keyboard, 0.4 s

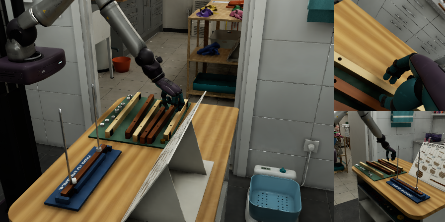R 20 613 1289, -2 100 2, 95 2 -30, 28, tips 15 25 124, 24 68 125, 6 68 125, -10 40 66, -21 39 60. Base. Camera 689, 0 44 90, 100 0 0

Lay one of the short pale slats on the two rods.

> d10 f14 w6 q1
